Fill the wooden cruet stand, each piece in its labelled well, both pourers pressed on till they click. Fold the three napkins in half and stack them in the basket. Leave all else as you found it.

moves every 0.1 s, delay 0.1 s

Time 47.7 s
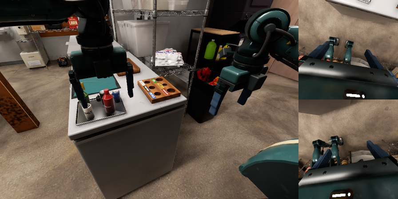C535 R561562326500600500591500541110e620540293 L474552320500600499591500541110e420499268 E476536

hold
R500498500 L500498500
R500493500e500493500 L500493500e500493500
R500487500e500485499 L500487500e500486500
R500481500e500480500 L500481500e500480500
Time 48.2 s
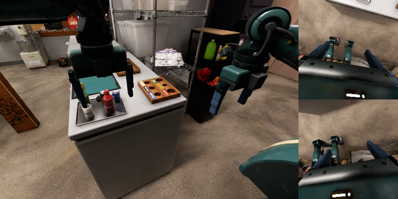C535 R561562326500600500591500541110e620540293 L474552320500600499591500541110e420499268 E476536

R500476500e499480502 L500476500e501478500
R500473500e499478501 L500473500e501477500
R500474500e500477500 L500475500e501477500
R500477500e500478499 L500477500e500478500
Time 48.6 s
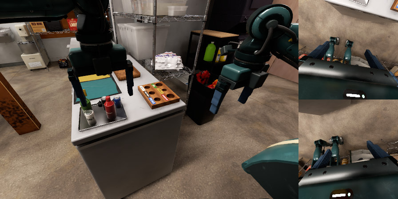C535 R561560326500600500591500541110e620540294 L474550320500600499591500541110e420499268 E476536

R500479500e500480499 L500479500e500478500
R500480500e500480499 L500479500e500479500
R500480500e500480499 L500479500e500479500
R500479500e500480500 L500479500e500479500
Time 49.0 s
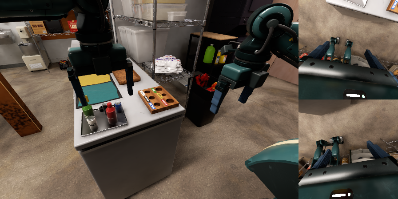C535 R561560326500600500591500541110e620540294 L474550320500600499591500541110e420499268 E476536

R500480500e500481500 L500481500e500480500
R500480500e500481499 L500480500e500480500
R500480500e500481500 L500480500e500480500
R500480500e500480500 L500480500e500480500
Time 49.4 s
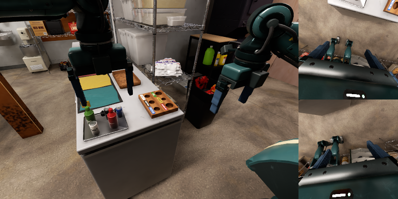C535 R561560326500600500591500541110e620540294 L474550320500600499591500541110e420499268 E476536

R500481500e500481500 L500482500e500481500
R500485500e501483499 L500485500e499482501
R500491500e501485497 L500491500e499486501
Le499494501
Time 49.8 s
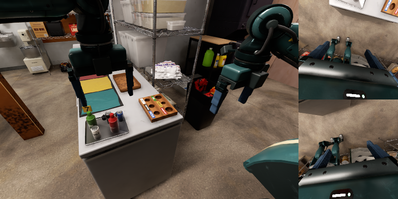C535 R561562326500600500591500541110e620540293 L474552320500600500591500541110e420499268 E476536

hold
hold
hold
hold
B504499500
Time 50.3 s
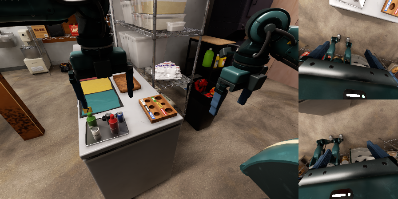C535 R561562326500600500591500541110e620540293 L474552320500600499591500541110e420499268 E476536

B514498500
B529495500
B543492500
B554490500
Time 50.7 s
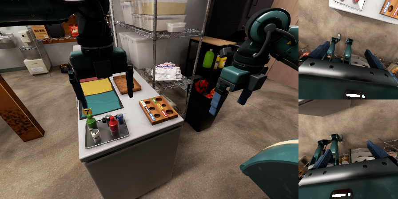C535 R561562326500600500591500541110e619540296 L474552320500600500591500541110e419499271 E476535

B559490500
B558490500
B552491501
B542493501
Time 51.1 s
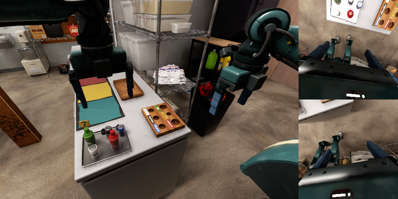C535 R561562326500600500591500541110e620540295 L474552320500600499591500541110e420499270 E476536

B530495500
B513497500
hold
hold
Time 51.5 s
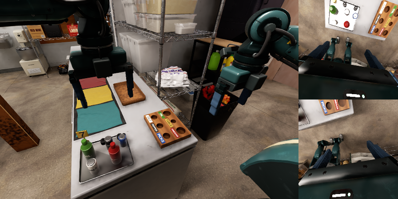C536 R561562325500600500591500541110e620540292 L474552320500600499591501541110e420499267 E476536

hold
hold
hold
hold
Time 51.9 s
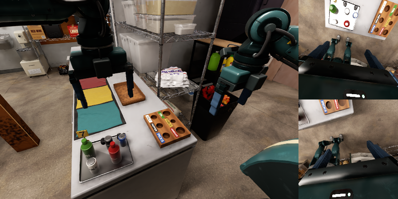C535 R561562326500600500591500541110e620540293 L474552320500600499591500541110e420499268 E476536

hold
hold
R494502501500500500460e498502504 L494501496
R489503500e495502510 L488501491e493498497
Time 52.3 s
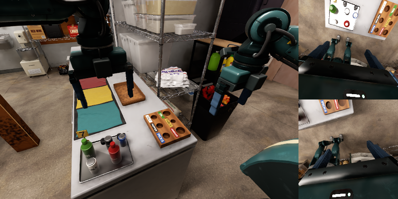C535 R561562326500600500591500541110e620540294 L474552320500600499591500541110e419499268 E476536

R485504500 L482501487
R476505501 L473502481
R467508502e480508530 L465502474
R463510502e477506531 L459504471
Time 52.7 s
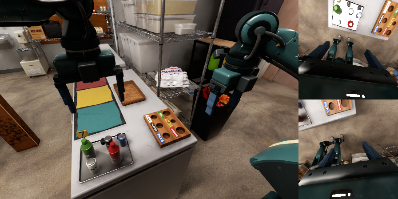C535 R552564326500600500591500541076e614543303 L465553313500600500591500541110e407499260 E476536

R463510501e477503528 L459504470
R464510501e477500526 L459504469
R464510502e476496524 L460503470
R464510502e476493522 L459503470
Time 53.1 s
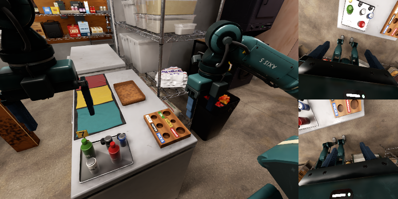C535 R537568326500600500591500541070e603543314 L448554301500600500591500541110e392501246 E476536

R463510502 L459504470
R463510502 L459504470
R464511502 L460504470
R464510502e474486515 L459503470e480517456
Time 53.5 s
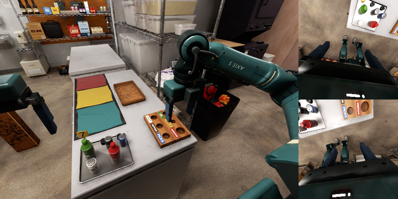C535 R522573327500600500591500541070e591544323 L431557288500600500591500541110e380508229 E476536

R464510501 L459503470e482519454
R464508502 L459503470e485522455
R464510502 L460503471e488523457
R464510502 L464503473
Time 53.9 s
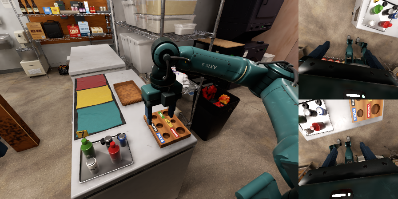C535 R506576328501600500591500541070e578540329 L413557275500600500591500541110e374517210 E476536

R464510501 L469503476500499500500
R464511502 L476503482
R464512502 L483502488
R466514502 L491500495
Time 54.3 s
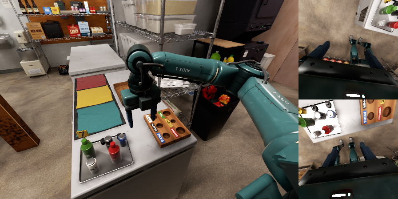C535 R491581328500600500591500541070e563542333 L401559266501600500591499541110e372525199 E476536

R468516501 L497500498
R469520500 L500500500
R471523500
R473526499
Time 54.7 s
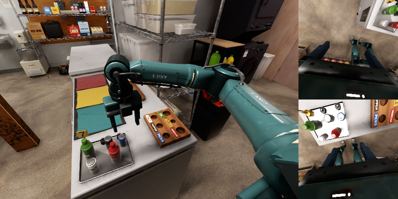C535 R477589328500600500591500541070e550545333 L400559265500600500591500541110e372525198 E476536

R475527499
R478525499
R481522499
R485517499
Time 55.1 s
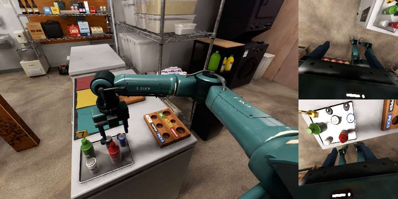C535 R467599328500600500591500541070e541550332 L400559265500600500591500541110e372525198 E476536

R490511500
R495506500
hold
hold
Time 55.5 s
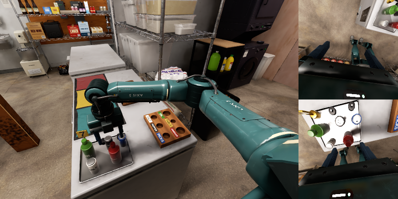C535 R463604328500600500591500541070e539551332 L400559265500600500591500541110e372525198 E476536

hold
R500505500
R500512500
R501520500
R501523500
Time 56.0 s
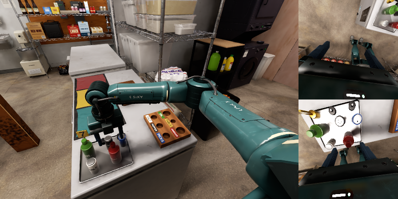C535 R463607328500600500591500541070e539554332 L400559265500600500591500541110e372525198 E476536

R501526500
R501526500
R500526500
R500525500
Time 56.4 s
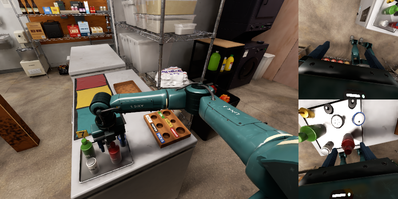C535 R464618328500600500591500541070e539559331 L400559265500600500591500541110e372525198 E476536

R500522500
R501519500
R501515500
R500511500
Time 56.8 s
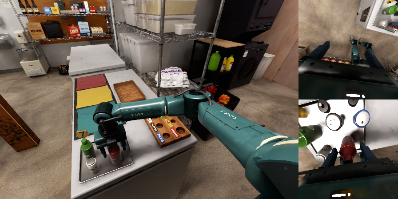C535 R464627328500600500591500541070e539563329 L400559265500600500591500541110e372525198 E476536

R500505500
hold
hold
R500500500
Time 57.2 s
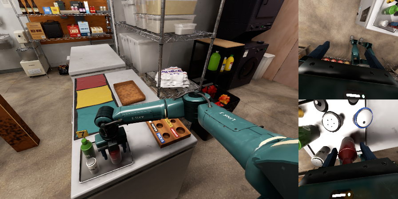C535 R464629328500600500591500541070e539563329 L400559265500600500591500541110e372525198 E476536

R500500500500500500493
hold
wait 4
R500500500500500500493
hold
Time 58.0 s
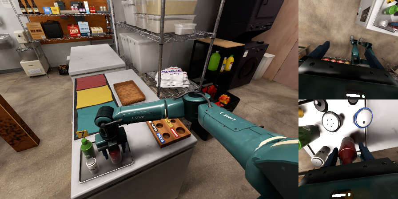C535 R464629328500600500591500541059e539563329 L400559265500600500591500541110e372525198 E476536

R500500500500500500493
hold
R500500500500500500493
hold
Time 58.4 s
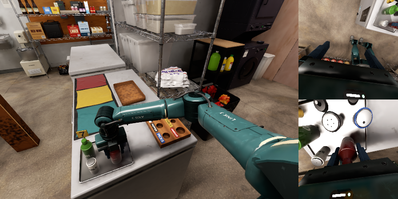C535 R464629328500600500591500541045e539563329 L400559265500600500591500541110e372525198 E476536

R500500500500500500493
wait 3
R500491500
R500481501
R501470502
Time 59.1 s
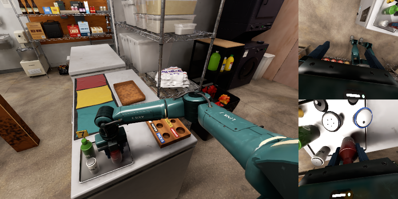C535 R464626328500600500591500541045e539562330 L400559265500600500591500541110e372525198 E476536

R505466502
R515469507501501499500
R526478512
R533489515500500500500
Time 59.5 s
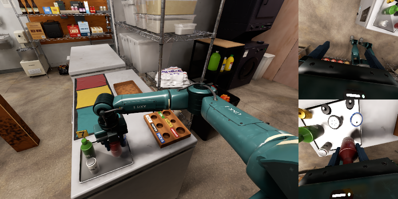C535 R468614330500600501591499541045e545555332 L400559265500600500591500541110e372525198 E476536

R535496516
R535499517
R535500516
R536500517
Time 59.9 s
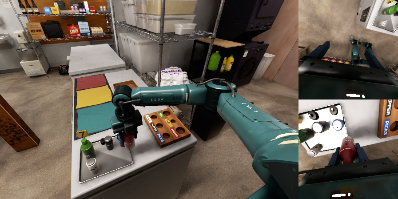C535 R483612337500600501591500541045e560554332 L400559265500600500591500541110e372525198 E476536

R537500517
R536499517
R535499516
R535499516
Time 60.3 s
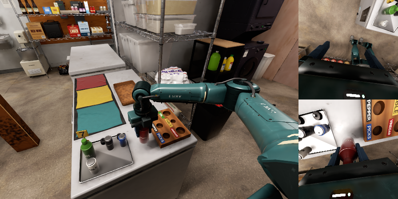C535 R498612344500600501591500541045e574553329 L400559265500600500591500541110e372525198 E476536

R536500516
R536500517
R536499517
R535499516500500499500
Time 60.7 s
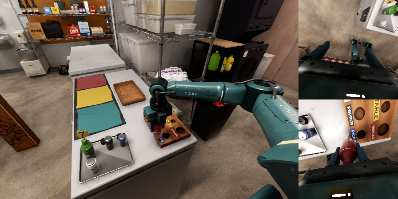C535 R513612351500600501591500541045e585552325 L400559265500600500591500541110e372525198 E476536

R536499516
R536499517
R536500517
R536501517
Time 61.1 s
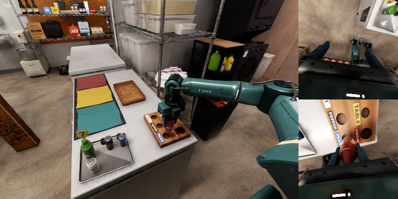C535 R528612359500600500591500541045e594550320 L400559265500600500591500541110e372525198 E476536

R535502516
R529507513
R521512509
R511514505
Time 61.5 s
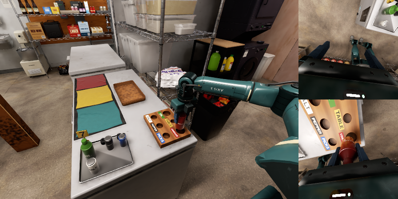C535 R541615365500600500591500541045e599550317 L400559265500600500591500541110e372525198 E476536

R504513502
R500508500
hold
hold
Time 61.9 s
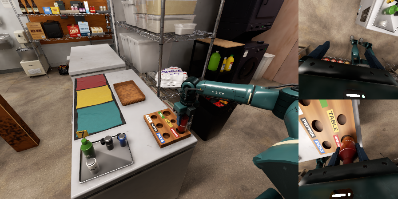C535 R543619366500600500591499541045e599551317 L400559265500600500591500541110e372525198 E476536

hold
R499501500
R499504501
R499507501499500500500
R499508500e498498502
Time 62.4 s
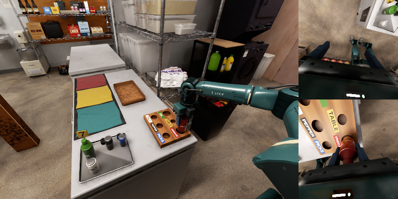C535 R543620366500600500591499541045e598552317 L400559265500600500591500541110e372525198 E476536

R499508500e499498501
R500508500
R500508500
R500507500
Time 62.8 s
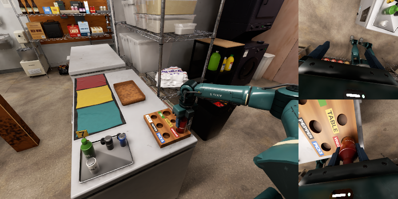C535 R542624366500600500591500541045e598552318 L400558265500600500591500541110e372525198 E476536

R500505500
R500504500
hold
hold
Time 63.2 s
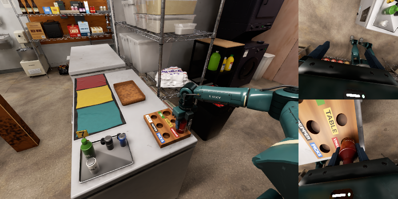C535 R542626366500600500591500541045e597553318 L400558265500600500591500541110e372525198 E476536

hold
R500501500
R500503500
R500504500501500500500
R500503500
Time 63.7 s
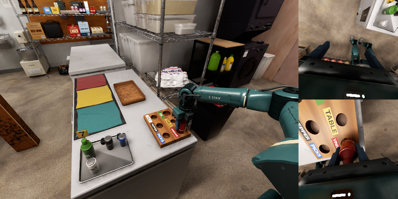C535 R542627366500600500591500541045e597553318 L400558265500600500591500541110e372525198 E476536

hold
hold
hold
R501501500500499500525
hold
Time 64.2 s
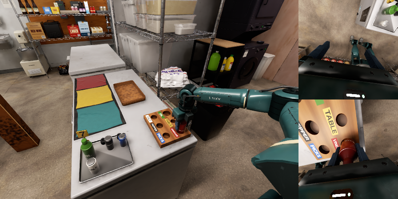C535 R542628366500600500591500541045e597553318 L400559265500600500591500541110e372525198 E476536

R501501500500500500500
hold
hold
hold
R500501500
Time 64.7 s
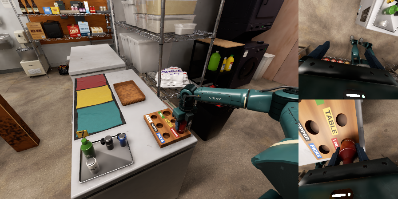C535 R543628366500600500591500541051e597553318 L400559265500600500591500541110e372525198 E476536

hold
hold
hold
hold
hold
